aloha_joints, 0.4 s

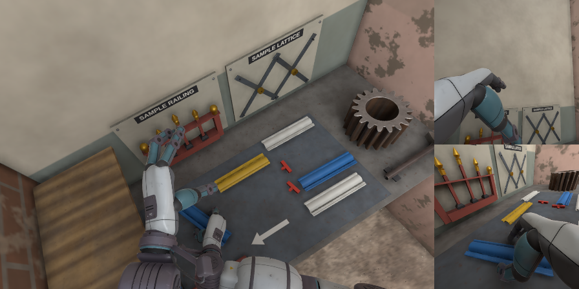R joints 34 -1 -62 84 -30 -84 129, 631 216 29, 50 36 -78, 59 -80 1, 42, tips 22 15 149, 21 101 150, 9 54 93. L joints 28 16 0 140 26 -67 40, 613 138 527, 62 -57 -54, -75 -23 -62, 119, tips 21 14 152, 30 -130 154, 6 -130 154. Torso joints 554. Camera 333 84 1017, 52 -1 -85, -28 -95 -16
[0.487, 0.286, -0.007, 2.447, 0.446, -1.174, 0.698, 1.00, 0.021, 0.014, 0.152, 0.030, -0.130, 0.154, 0.006, -0.130, 0.154, 0.590, -0.023, -1.089, 1.466, -0.524, -1.462, 2.257, 0.36, 0.022, 0.015, 0.149, 0.021, 0.101, 0.150, 0.009, 0.054, 0.093, 0.554]

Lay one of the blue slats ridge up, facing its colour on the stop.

[0.488, 0.286, -0.007, 2.446, 0.446, -1.175, 0.698, 1.00, 0.021, 0.013, 0.152, 0.030, -0.130, 0.154, 0.006, -0.130, 0.154, 0.601, -0.023, -1.111, 1.428, -0.515, -1.443, 2.292, 0.28, 0.024, 0.022, 0.136, 0.024, 0.095, 0.138, 0.009, 0.054, 0.093, 0.554]
